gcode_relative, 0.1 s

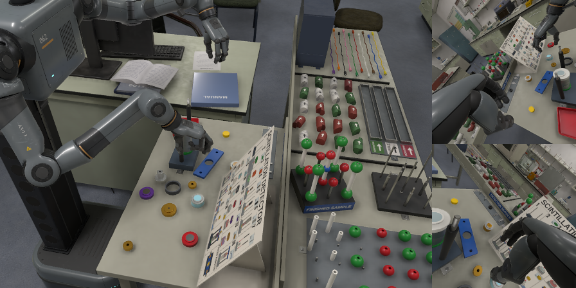R 545 -71 170, 0 0 -100, 93 37 0, 57, tips 17 10 124, 27 83 125, 6 84 125, -13 40 67. L 546 292 309, 0 0 -100, -76 65 0, 24, tips 17 -26 123, 25 -67 124, 6 -67 125, -13 -40 67. Base. Camera 769 -923 958, -13 74 -66, 98 18 2

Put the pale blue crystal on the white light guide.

T1 G91 G1 X6.1 Y-13.7 Z-19.1 A0.2 B0.2 C-1.9 S57.2
